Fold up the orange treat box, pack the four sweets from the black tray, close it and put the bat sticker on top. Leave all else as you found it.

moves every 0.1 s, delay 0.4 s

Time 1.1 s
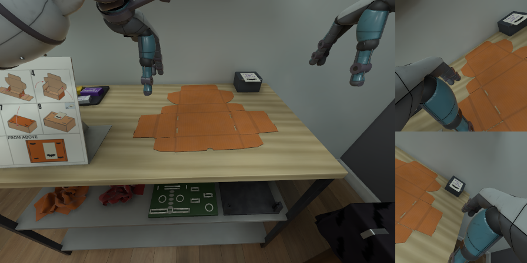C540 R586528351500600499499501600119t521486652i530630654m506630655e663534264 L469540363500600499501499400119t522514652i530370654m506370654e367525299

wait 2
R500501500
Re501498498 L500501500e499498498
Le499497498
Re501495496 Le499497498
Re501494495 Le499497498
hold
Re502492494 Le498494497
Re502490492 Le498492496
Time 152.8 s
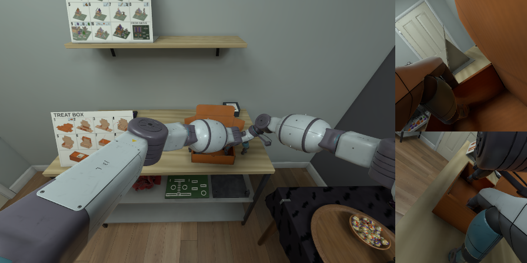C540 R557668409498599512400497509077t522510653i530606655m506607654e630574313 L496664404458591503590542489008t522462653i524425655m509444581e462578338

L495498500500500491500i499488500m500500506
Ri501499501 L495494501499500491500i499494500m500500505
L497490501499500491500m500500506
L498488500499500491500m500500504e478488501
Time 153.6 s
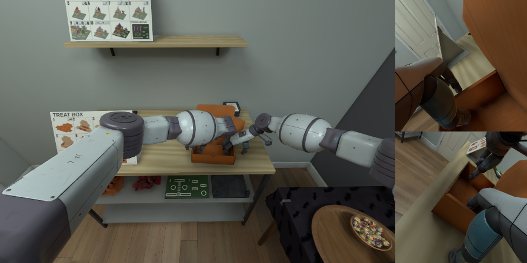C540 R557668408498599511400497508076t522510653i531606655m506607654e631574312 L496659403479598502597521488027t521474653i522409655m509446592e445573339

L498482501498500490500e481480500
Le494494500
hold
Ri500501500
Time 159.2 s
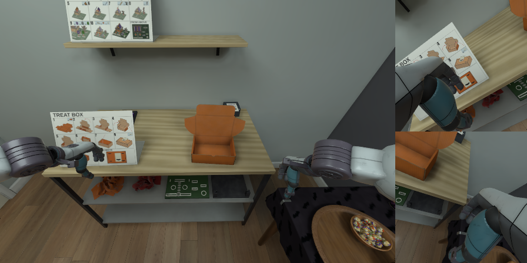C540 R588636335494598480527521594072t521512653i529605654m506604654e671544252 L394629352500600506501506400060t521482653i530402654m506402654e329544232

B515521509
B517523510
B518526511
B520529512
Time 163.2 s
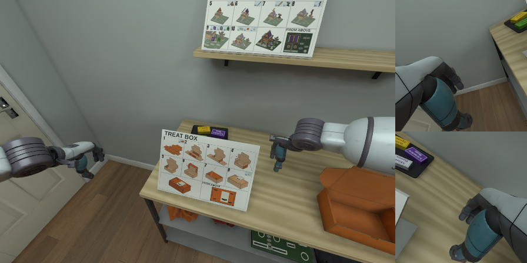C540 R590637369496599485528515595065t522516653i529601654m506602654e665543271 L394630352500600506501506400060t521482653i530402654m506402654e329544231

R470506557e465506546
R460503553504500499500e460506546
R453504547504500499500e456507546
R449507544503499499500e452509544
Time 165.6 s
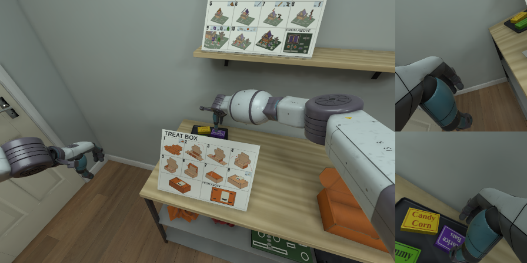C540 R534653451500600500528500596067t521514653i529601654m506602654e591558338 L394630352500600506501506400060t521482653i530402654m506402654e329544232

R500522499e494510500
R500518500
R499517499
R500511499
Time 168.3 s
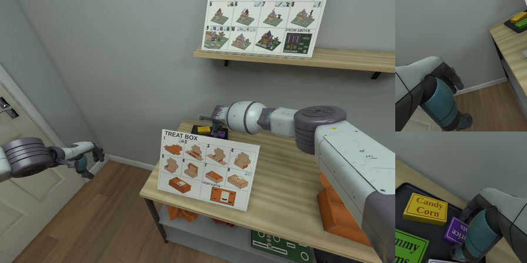C540 R534668450500600500529500596052t521518654i529590655m506591655e587567338 L394630352500600506501506400060t521482653i530402654m506402654e329544232

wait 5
R500489500
R500475500
R501457501e512474501
R502450498e514469500
R510452492e523470496
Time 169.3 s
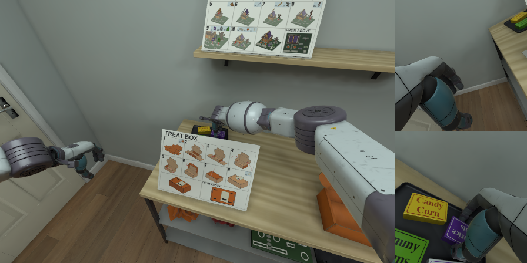C540 R534668450500600500529500596050t522520653i529590654m506590655e587567338 L394630352500600506501506400060t521482653i530402654m506402654e329544232

R520463483e533475491
R535479472498500501500e546482483
R546489464497501501500e555487475
R552496459e557491470
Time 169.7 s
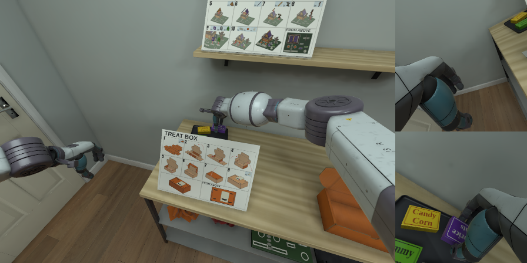C540 R534652450500600501529499596050t522520653i529590654m506590655e592557337 L394629352500600506501506400060t521482653i530402654m506402654e329544232

R553498457497500501500e555492466
R553497457497500501500e553492462
R552497457497500501500e549493460
R551499456497500501500e546494458
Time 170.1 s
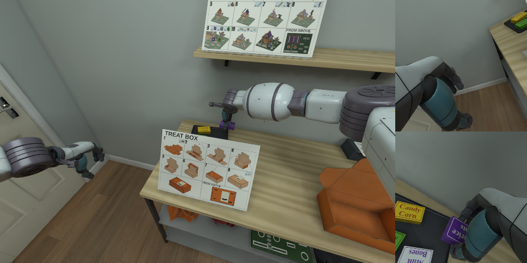C540 R547640439500600499530501595050t522520653i529590654m506590655e611549330 L394630352500600506501506400060t521482653i530402654m506402654e329544232

R550498456497501501500t499512499e543494456
R544500452497501501500e539496455
R536500448496501501500e536497454
R527499444496500501500e532497454
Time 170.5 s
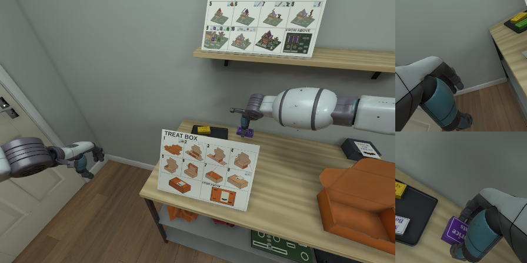C540 R570639421499600497530503595050t522520653i529590654m506590655e634545314 L394630352500600506501506400060t521482653i530402654m506402654e329544232

R520500441496500501500e528498455
R513500437495501501500e525499455
R508502434495501501500e522500455
R506502434495501501500
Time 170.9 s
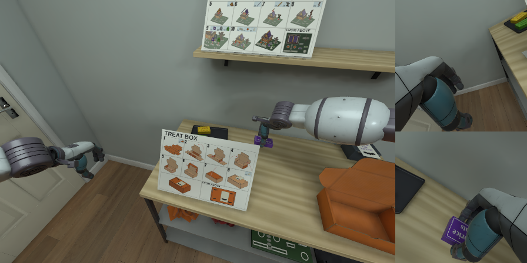C540 R588638400497600494531507595050t521520653i529590654m506590655e652543294 L394630352500600506501506400060t521482653i530402654m506402654e329544232

R507501434495501502500
R511501437495501501500
R517501441
R526502447499501500500
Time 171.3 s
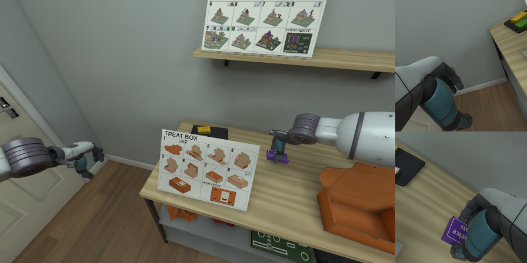C540 R595638373496599489532512594050t521520653i529590654m506590655e664543274 L394630352500600506501506400060t521482653i530402654m506402654e329544232

R536502454501501500500
R546503461502501499500
R554502467504501498500t501512499e501501424
R559502470506500498500e495501422
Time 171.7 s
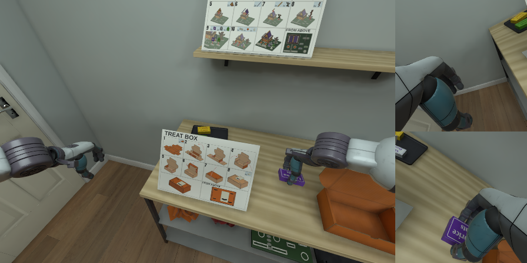C540 R599638346495599485533516593050t521520653i529590654m506590655e671544250 L394630352500600506501506400060t521482653i530402654m506402654e329544232

R560502472507500498500e490501427
R561503472506501497500e487499435
R556502474506501497500e486496443
R535502484e491496467
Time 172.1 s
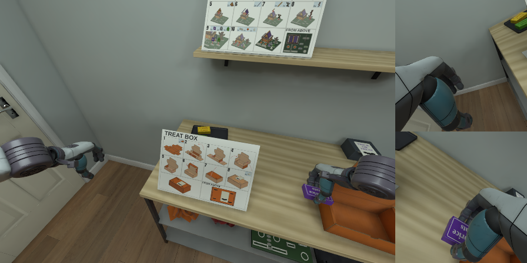C540 R615639330496599488534513593050t521520653i529590654m506590655e674545219 L394630352500600506501506400060t521482653i530402654m506402654e329544232

R512500495
hold
hold
hold
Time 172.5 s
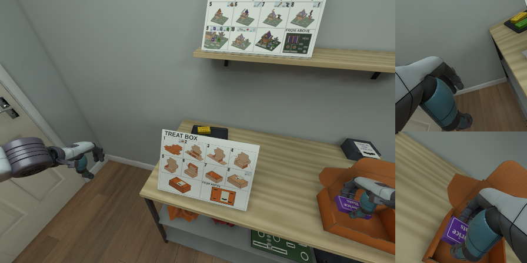C540 R644640317500600499535501594050t521520653i529590654m506590655e669544190 L394630352500600506501506400060t521482653i530402654m506402654e329544232

hold
hold
R500499500
hold
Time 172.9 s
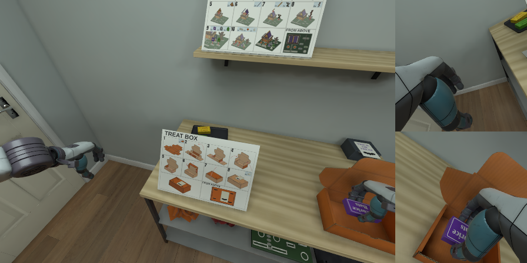C540 R648640315500600500535500594050t521520653i529590654m506590655e668544187 L394630352500600506501506400060t521482653i530402654m506402654e329544232

hold
hold
hold
R501518500
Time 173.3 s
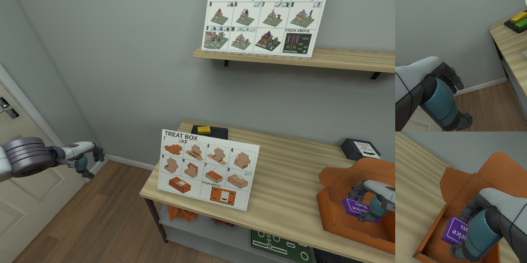C540 R648640316500600500535500594050t521520653i529590654m506590655e668544188 L394630352500600506501506400060t521482653i530402654m506402654e329544232

R502536502e505506515
R502544502e505510519
R502541503501500500500e505508520
R502534501e505502521
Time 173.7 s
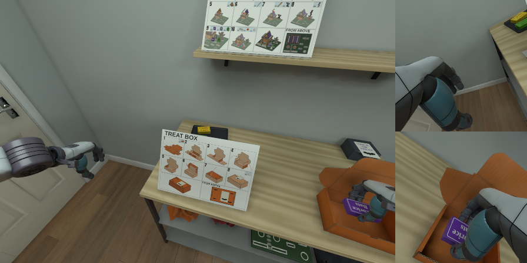C540 R648641316500600500535500594050t521520653i529590654m506590655e668544187 L394630352500600506501506400060t521482653i530402654m506402654e329544232

R501526501e505497522
R500521499e504496521
R499515500e503496517
R500507500e502495510
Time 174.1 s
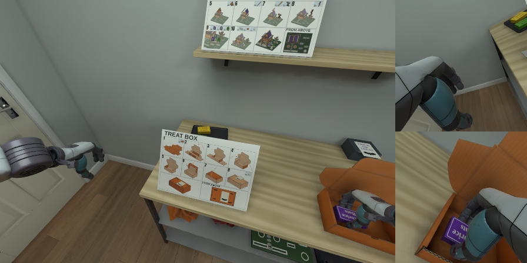C540 R648659316500600500535500594050t521520653i529590654m506590655e670547195 L394630352500600506501506400060t521482653i530402654m506402654e329544232

R500503500e501498504
hold
hold
Rt501509499i500495499m500496499
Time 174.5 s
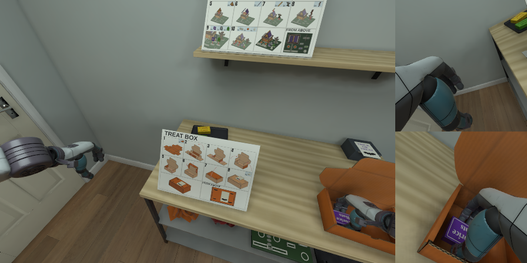C540 R649667316500600500535500594050t521520653i529590654m506590655e672545203 L394629351500600506501506400060t521482653i530402654m506402654e329544232

Rt500503500i500498500m500499500
Rt500499500i500501500m500501500
hold
Ri500501500m500501500
Rt500499500i500501500m500501500
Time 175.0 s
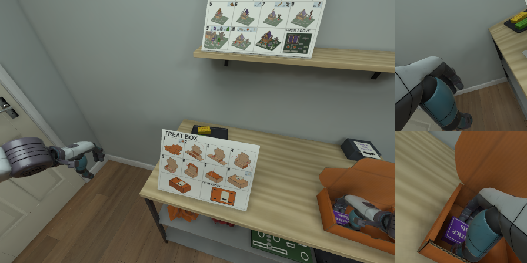C540 R649667316500600500535500594050t521520653i529590654m506590655e672545205 L394630352500600506501506400060t521482653i530402654m506402654e329544232

Rt500497500i500503500m500503500
Rt500494500i500508500m500509500
Rt500492500i500511500m500511500
Ri500510500m500510500
Rt500498500
hold
Rt501500500
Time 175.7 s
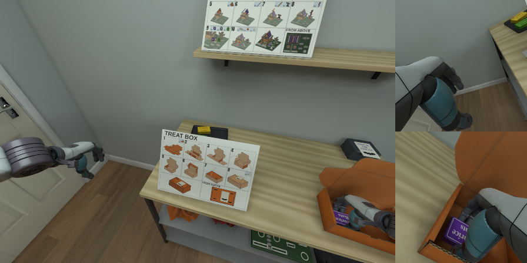C540 R649667316500600500535500594059t521515654i529595655m506595655e672545205 L394630352500600506501506400060t521482653i530402654m506402654e329544232

hold
R499497499
R498480499t500500499
R497462499t500500499
R497454498
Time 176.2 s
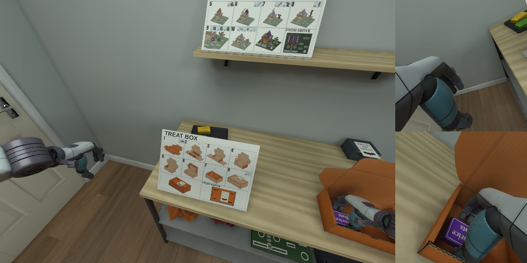C540 R649667316500600500535500594074t521511654i530604655m506605655e672544205 L394630352500600506501506400060t521482653i530402654m506402654e329544232

R493455499e494493478
R482462502499500501500
R469470507497500501500t500500501
R452481514496499501500
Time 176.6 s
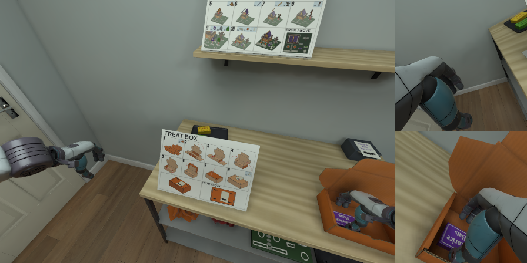C540 R648656316500600500535500594073t522511653i530604655m506605655e671542199 L394630352500600506501506400060t521482653i530402654m506402654e329544232

R439491521495498502500
R435496527493496503500
R437496533492494503500
R445497540493493503500
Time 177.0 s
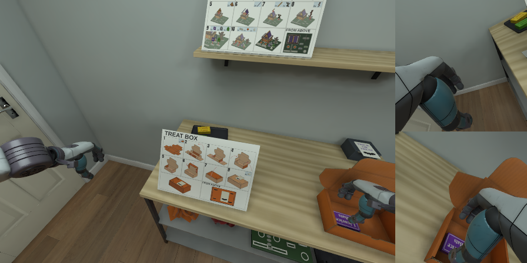C540 R638640318499600498535502594074t522510653i529604655m506605655e670540195 L394629352500600506501506400060t521482653i530402654m506402654e329544232

R454498546494493503500
R465499553497493503500e492505570
R475499559500493502500e489501563
R485498565503493500500
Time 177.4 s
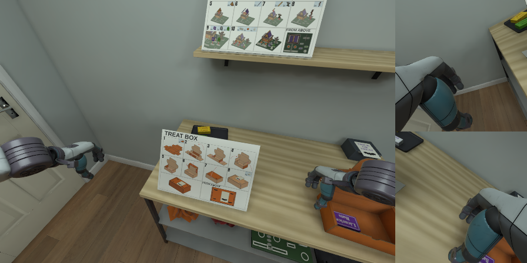C540 R610638329496599488528513595074t522511654i530604655m506605655e674543221 L394629352500600506501506400060t521482653i530402654m506402654e329544232

R491500567504493500500
R494500570505493500500
R495500570505494499500e481501548
R490501566505494499500e478500548
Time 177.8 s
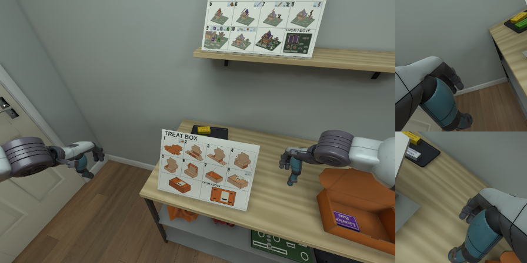C540 R596638354494598484518517597074t522511654i530604655m506605655e671545252 L394630352500600506501506400060t521482653i530402654m506402654e329544232

R484501562505495499500e476501546
R477501557505496499500e473503545
R469501552504496499500e470505544
R461502547504497499500e468506543
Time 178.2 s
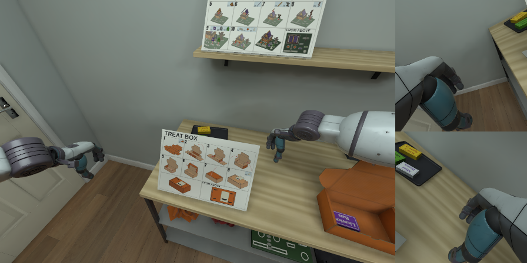C540 R593638384496599488508512599074t522511654i529604655m506605655e663546275 L394630352500600506501506400060t521482653i530402654m506402654e329544232

R455504542504498499500e465506542
R451505538e462507541
R449502538503499500500e459507539
R448505536502498500500e456508538
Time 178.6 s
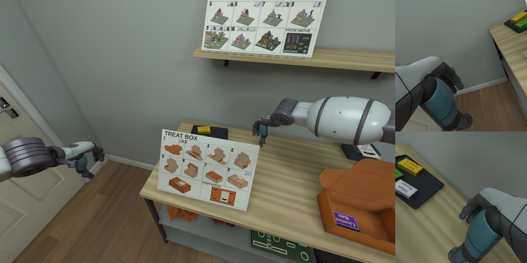C540 R581638408498600493501507600074t522511654i529605655m506605655e651547296 L394630352500600506501506400060t521482653i530402654m506402654e329544232

R448505536502498499500e453508536
R448504537503498499500e450508534
R448503537e448508531
R448504537502499499500e445510529
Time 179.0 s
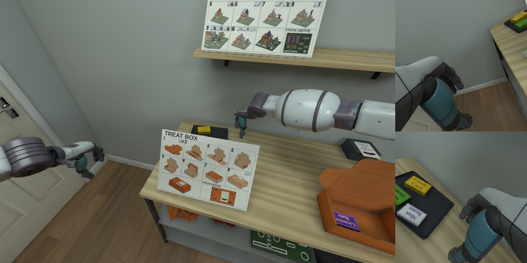C540 R559640425498600495499505600074t522511654i529604655m506605655e634550315 L394630352500600506501506400060t521482653i530402654m506402654e329544232

R448505536502499499500e441511526
R449505536503498499500e439511522
R452505535e438511518
R466519524e450517511
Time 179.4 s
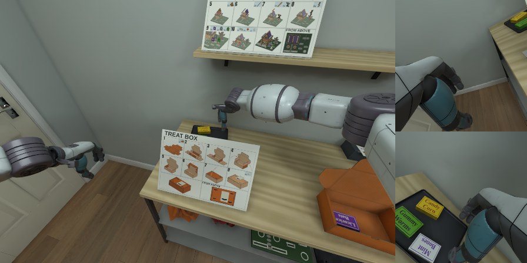C540 R536641442499600497496503600074t522511654i529604655m506605655e611553330 L394630352500600506501506400060t521482653i530402654m506402654e329544232

R483528513502500500500e468520504
R496520506e487513500
R502507503
hold
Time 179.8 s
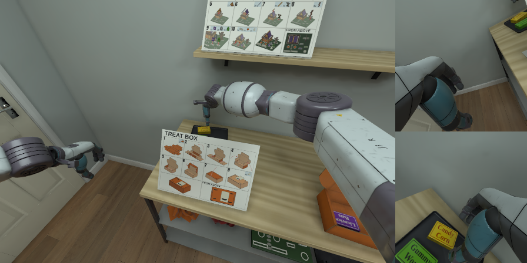C540 R514643456500600498494502600074t522511654i530605655m506605655e584557340 L394630352500600506501506400060t521482653i530402654m506402654e329544232

hold
hold
hold
hold
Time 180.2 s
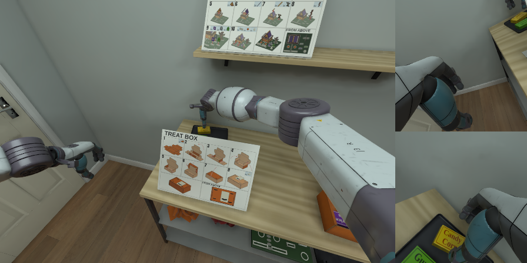C540 R511650459500600500494500600074t522511654i529605655m506605655e574563341 L394630352500600506501506400060t521482653i530402654m506402654e329544232

R501501500
hold
hold
hold
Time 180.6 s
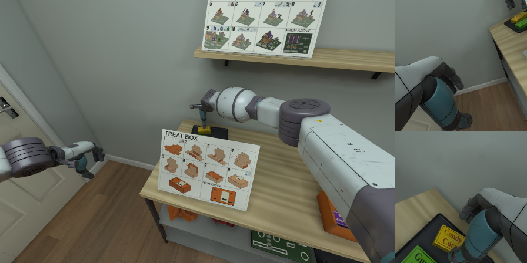C540 R511650459500600500494500600074t522511654i529605655m506605655e575563341 L394630352500600506501506400060t521482653i530402654m506402654e329544232

R503512500
R507525500500499500500
R507529499
R504522501
R501517501
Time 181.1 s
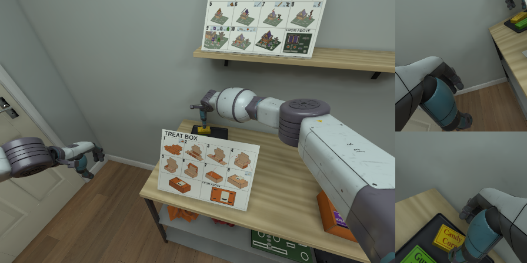C540 R511651459500600500494500600074t522511654i529605655m506605655e575563341 L394630352500600506501506400060t521482653i530402654m506402654e329544232

R499517499
R499511499
hold
hold
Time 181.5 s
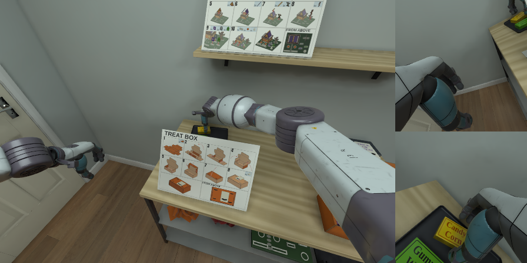C540 R514661459500600500493500600074t522511654i529605655m506605655e573569340 L394630352500600506501506400060t521482653i530402654m506402654e329544232

hold
R501504498t500502500i500496500m500496500e500498501
R500506497t500504500i500495500m500495500
R501509496i500495500
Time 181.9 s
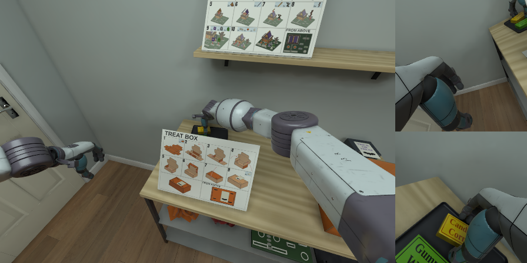C540 R514665459500600500493500600074t522511654i529605655m506605655e572572340 L394630352500600506501506400060t521482653i530402654m506402654e329544232

R501507497t500504500i500495500m500496500
R501504499t500504500i500495500m500501500
Ri500495500
Rt499504500i500495500
